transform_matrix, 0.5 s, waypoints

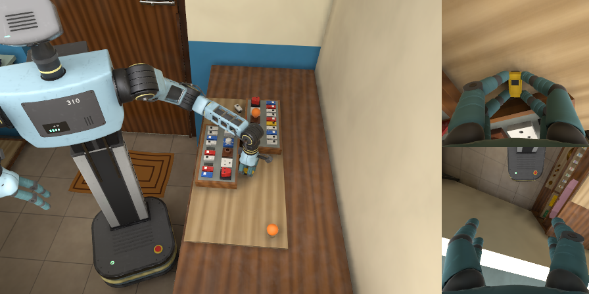R 380 -130 427, 0 0 -100, 0 100 0, 112, tips 19 -66 131, 19 66 131, -19 66 131, -19 -66 131. L 190 581 40, 0 0 -100, 74 -67 0, 15, tips 19 15 129, 19 -16 131, -19 -16 131, -19 15 130. Base. Camera 926 226 1132, -62 20 -76, 30 95 0
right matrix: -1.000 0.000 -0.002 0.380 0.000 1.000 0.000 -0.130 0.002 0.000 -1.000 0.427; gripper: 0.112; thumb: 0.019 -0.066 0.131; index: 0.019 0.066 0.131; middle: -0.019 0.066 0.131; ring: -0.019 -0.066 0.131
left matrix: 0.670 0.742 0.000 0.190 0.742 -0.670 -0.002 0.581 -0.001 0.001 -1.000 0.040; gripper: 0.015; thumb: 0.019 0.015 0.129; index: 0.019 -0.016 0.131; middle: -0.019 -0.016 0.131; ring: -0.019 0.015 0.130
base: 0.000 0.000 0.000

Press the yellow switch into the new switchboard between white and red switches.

right matrix: -1.000 0.000 -0.001 0.380 0.000 1.000 0.000 -0.130 0.001 0.000 -1.000 0.427
left matrix: 0.173 0.985 -0.020 0.165 0.985 -0.173 0.011 0.563 0.007 -0.022 -1.000 0.108; gripper: 0.000; thumb: 0.019 -0.013 0.113; index: 0.019 0.027 0.098; middle: -0.019 0.027 0.098; ring: -0.019 -0.026 0.100
